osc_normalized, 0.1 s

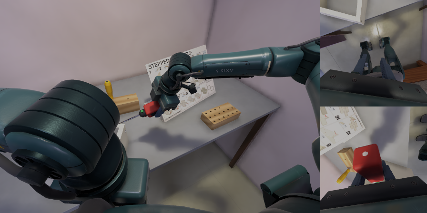R 496 -170 197, 32 23 -92, -95 1 -32, 42. L 211 5 276, 2 -1 -100, -42 -91 0, 40. Base. Head -22 42. Camera 107 -31 579, 69 -28 -67, -37 -93 0

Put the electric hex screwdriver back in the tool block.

[0.063, 0.104, 0.078, -0.133, -0.079, 0.133, 0.42, 0.000, 0.000, 0.000, 0.000, 0.000, 0.000, 0.28, 0.000, 0.000, 0.000, 0.000, 0.000]
